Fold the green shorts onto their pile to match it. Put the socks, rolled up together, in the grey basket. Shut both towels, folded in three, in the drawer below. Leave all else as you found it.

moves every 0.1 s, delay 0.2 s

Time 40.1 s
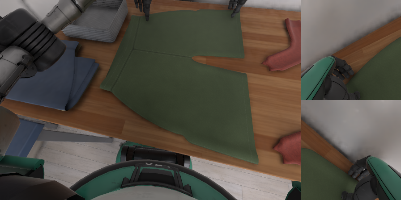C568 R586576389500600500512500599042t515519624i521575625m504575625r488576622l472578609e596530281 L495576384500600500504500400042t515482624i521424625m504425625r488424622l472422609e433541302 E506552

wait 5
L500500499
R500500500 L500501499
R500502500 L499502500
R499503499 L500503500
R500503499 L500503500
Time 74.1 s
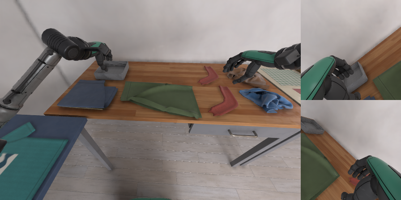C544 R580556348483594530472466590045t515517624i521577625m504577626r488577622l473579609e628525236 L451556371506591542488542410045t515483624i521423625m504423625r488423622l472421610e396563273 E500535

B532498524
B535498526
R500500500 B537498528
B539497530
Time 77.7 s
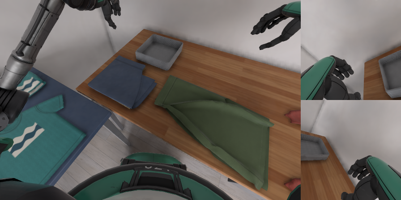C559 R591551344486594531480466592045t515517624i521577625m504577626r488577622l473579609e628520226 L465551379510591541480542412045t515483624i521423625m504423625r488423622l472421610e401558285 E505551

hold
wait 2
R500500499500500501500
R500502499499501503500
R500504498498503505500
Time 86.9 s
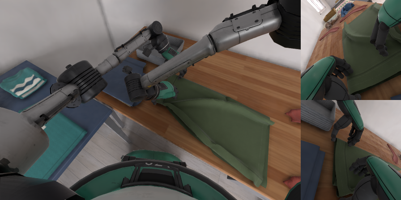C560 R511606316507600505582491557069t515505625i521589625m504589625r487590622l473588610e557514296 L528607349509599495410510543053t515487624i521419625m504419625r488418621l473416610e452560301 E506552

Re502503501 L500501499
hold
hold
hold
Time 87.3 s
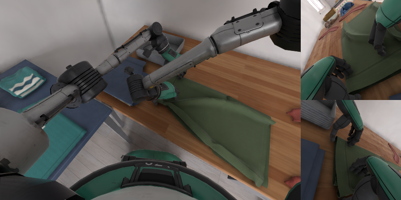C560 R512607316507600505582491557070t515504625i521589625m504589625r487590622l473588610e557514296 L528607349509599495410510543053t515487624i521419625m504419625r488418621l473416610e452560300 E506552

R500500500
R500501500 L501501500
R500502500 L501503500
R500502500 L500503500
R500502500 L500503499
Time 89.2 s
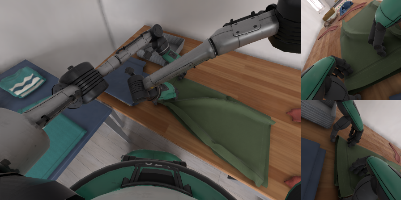C560 R512608316506600505582492556070t515505624i521589625m504589625r487590622l473588610e557515297 L528609349509599496410510543053t515487624i521419625m504419625r488418621l473416610e453560300 E506552

R501503500500500500500t499499500 L500503500500500500500
R501503500499500502500 L500503500501500502500t501501501
R501503500498500502500 L500503500502500504500
R501502500498500502500 L501503500502500504500
R501502500498500502500 L500503500501499503500m499499500
hold
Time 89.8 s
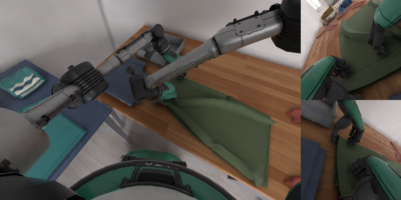C560 R512609316504600504582494556070t515504624i521589625m504589625r487590622l473588610e559515297 L528609349506600498410507543053t515487625i521419625m504419625r488418621l473416610e453560301 E506552

R500503500t501500500 L499504501t500499499
hold
hold
Ri499500500m500501500
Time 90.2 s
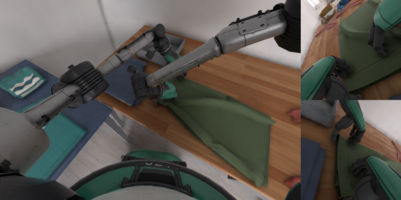C560 R512609316503600503582496556070t514504625i521589625m504589625r487590622l473588610e560515297 L529609349504600498410505543054t516488625i521419625m504419625r488418621l473416610e453560301 E506552

R500504500 L500505501i500499501m500499501
hold
L499504501
R501503500 Lm500499501
Lm500499501
Rm501500501
hold
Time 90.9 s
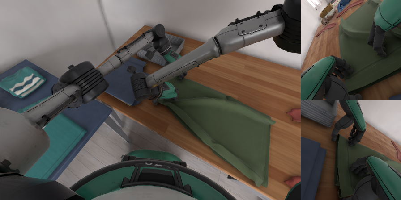C560 R512609316503600503582496556071t515504624i521589625m504590625r487590622l473588610e560515297 L529609349505600498410505543053t516487624i521419626m504419625r488418621l473416610e453560301 E506552

L500505501500500501500
R500504500500500500500t500501500 L500505501500500500500i501499499
Ri500499500r500496500l499500500 L500504501499500499500t500497500i500501499m500501500r500505500l500504500
R501503501t500507500i500496500m500498500r500494500l500498500 Lt500493500i500503500m500502500r500506500l500506500
R502503501500500499500t500516500i500491501m500495500l500498499 L500504500t500499500i500501500m500501500r500504500l500502500
R503503501t501528497i500485499m500492499r500497500 L501504500t500492500i500504500m500502500r500503500l500503500
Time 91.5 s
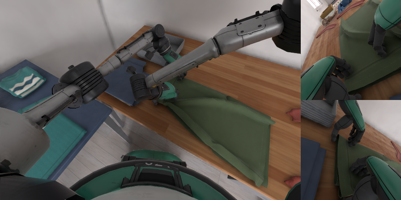C560 R512609316503600504582495556070t515504624i521589625m504589625r488589622l473587610e559515297 L529609349506600497410507543052t516487624i521419625m504419625r488419621l473417610e453560301 E506552

Rt502536493i500480498m500489498r500497500l499499499 L500503500500500500500t501485498i500509499m500505500r500503500l500503500
R502503502t502530492i500481497m500487498r500494500l499495499 L501503500t501475495i499514498m500507499
R501503501500499499500t501515496i500483498m500487499r500489500l500490500 Lt501476494i499515498m500508499r500504500l500504500
R501503500t500499501i500488498m500491500r500488500l500489500 L500504501t501481494i499514498m500509499r500505500l500506500
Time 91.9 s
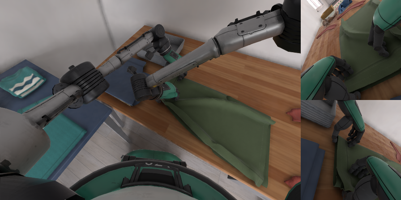C560 R513609317505600504583494556030t516534621i521578625m504580624r488582622l473584609e559515297 L529609349507600497410508543036t516475623i521425625m504423625r488425621l473423610e453560300 E506552

Rt499493503i500492499r500492500 L499504501500499500500t501491497m500508499r500507500l500507500
R500503500t499487504i499498500m500501501r500499500l500499500 L499503501t500499500i500507499m500506500r500506500l500507500
R501503501500500500500t499484504i500500501r500502500l500502500 L500504502t500503502r500505500l500505500
Rt499485504i500502501m500503502r500503500l500503500 L500504502500500500500t499506503i500503500r500504500l500504500
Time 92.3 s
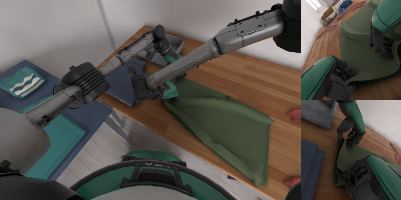C560 R514609317506600505582492557017t516539620i521571624m504570624r488571622l472573609e559515297 L530609348508600497410508543010t517457619i521434624m504431624r488431621l473429610e453561300 E506552

R502503500t500496501m500502501r500496500l500497500 L499504501r500503500
R503504501499500499500t500505500i500499500m500500501 L500504501r500503500l500502500
R503504502t501512498i500495499m500498500l500496500 Lt500496499i500504499m500503500l500502500
R503503502500500499500t501521494i499490498m500495499 L500505501500500500500t501494498i500505499
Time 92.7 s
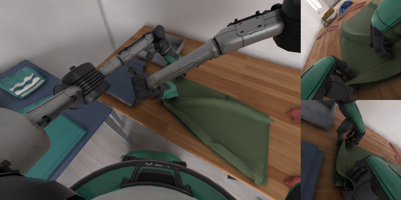C560 R514609318506600506582492557032t516525624i521572625m504572625r488571622l472573609e559515297 L530609348509600497410509543013t516464622i521436624m504434624r488437621l473435610e454561300 E506552

R503503502t503529489i499485496m500492498r500498500l500498500 Lt502487495i500508498m500505499r500501500
R502503501i499486496m500493498r500497500l500497500 L500504501499499500500t502485494i500509497m500506499r500501500l500501500
R502503500500500499500t502515494i500487497m500494499r500497500l500496500 L500504501t503480491i499512496m500507498
R502503500t502512495i500487497m500494499r500497500l500496500 L500504501500500500500t503481491i499513496r500501500l500502500
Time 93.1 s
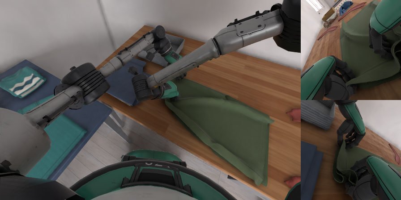C560 R515609318507600506582490557007t516544619i521566624m504566624r488568622l472570609e559515297 L531609348509600496410510543009t515461621i521439624m505436624r488438621l473436610e454561300 E506552

Rt502513494i500486496m500494499r500497500 L500504501t503481491i499513496m500507498r500502500
R502503501t502515493i499485496m500493498r500497500l500497500 Lt503481491i499514496
R503503502500500500500m500492498r500497500 L501504501500499500500t503480491m500508498r500502500l500502500
Ri499485495l500498500 Li500515495m500508498r500502500
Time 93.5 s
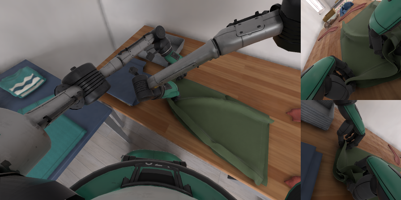C560 R516609319509599507582489556002t517547619i521564624m504564624r488563622l472565609e559515297 L531609348510599496411511543004t515458620i521440624m505438624r488440621l472438610e454561300 E506552

R502504501500500499500t502517492i499484495m500492498r500498500l500498500 L501505501t504479490m500509498r500502500l500502500
R503503502r500498500l500498500 L501505500i500516494r500502500l500502500
L501504500t503478489m500509497
Rt503518491i500483494m501492497r500498500l501498500 L500504501499500500500t503477489r500501500
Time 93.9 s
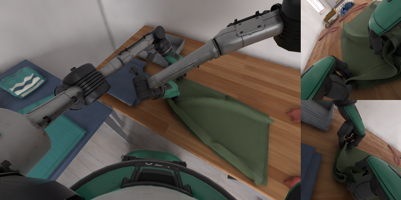C560 R516609319510599508582487556002t516547619i521564625m504563625r488561622l472563609e559515297 L532609348511599496410512543003t515458621i522441624m505439624r488442621l472440610e454561300 E506552

R502504501 Lr500501500l500501500
Li498516494
L500505500500500501500m500509497r500501500
R501503501 Lt503477489r500501500l500501500
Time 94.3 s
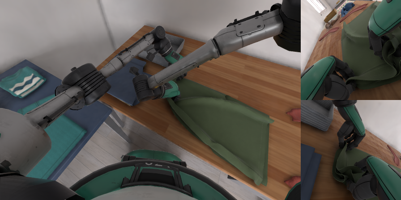C560 R517609320510599508582487556001t517547620i521564625m504562625r488559622l473560609e559515297 L532609348511599495410513543003t516458621i522441625m504440625r488444621l472442610e454561300 E506552

Rt502519491 Li499517494
Rm500491497 Lt504476488m500509496r500501500
L500504501l500501500
Rt502519490i499482493r500499499l500499500 Lt504475488i499517493m500510496r500501500
R502504501 Lr500501500
Rr500499500 Li499518493
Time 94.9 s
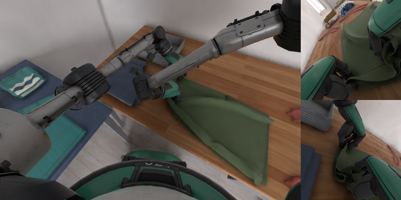C560 R517609320510599508582487556001t517547620i521564625m504562625r488558621l473559609e559515297 L532609347511599495410512543002t515458622i521441625m503440625r488445622l472444610e454561300 E506552

Ri499482494 Lm501510496r500502500l500501500
R501502501 L500504502
R501500500e503503500 L500501502t504475487
R501496500i499481493m500490496e507505500 L500497501m501511496
R501491500t502520490r500499500e509501499 L500492501
R500486500e508498499 L500486501t504474487i499519492l500501500
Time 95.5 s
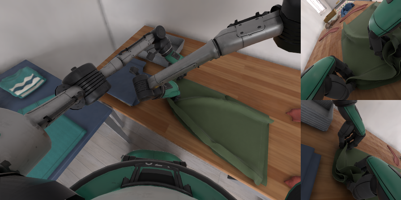C560 R517609319510599508582488556001t516547620i521564626m504562625r488558622l473559609e559515297 L532609348511599495410512543002t515458622i521441625m504440625r488446622l472445610e455561300 E506552

R500482500 L500481501
R499481499499500499500l500499500 L500482500r500501500
R499480500r500499499 L500480501i501520492
R500481500t503520489i500480493 L500480501
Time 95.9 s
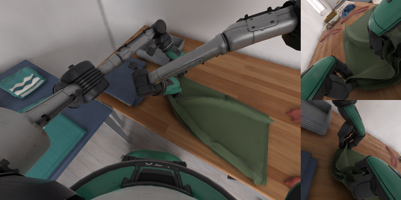C560 R517602319510599507582488556001t516547620i520564626m503562626r487558622l473559609e563514296 L532603347511599495410512543002t514457622i519441625m504441626r488447622l472445610e454560300 E506552

R500481499 L500480501m501511495
R499482499r500499500 L501482501
R499484499 L501484501500499500500r500501500l500501500
R499486500m501489496 L500487500
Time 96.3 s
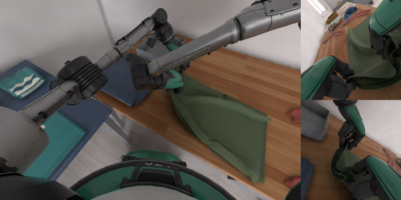C560 R517594319510599507582488557001t517547620i522564626m503562626r487557621l473558609e565509295 L532594348511599495410512543001t517458622i523441626m505441626r488447622l472446610e453557302 E506552

R499490500e499491498 L499490500
R500494500499500500500t502521489e498490497 L500494500
Rr500499500
Rl500499500 L500500499
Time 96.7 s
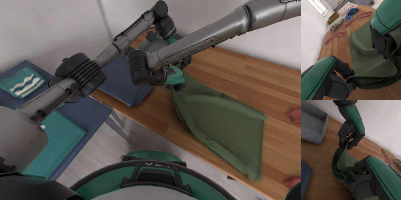C560 R516589319510599507582488557001t517547620i522564626m504562626r487557622l473558609e565506294 L532590348511599495410512542001t517458622i523441626m505442626r488448622l472446610e453555303 E506552

hold
hold
hold
R499495499 L500495500
R499490499 L500489500
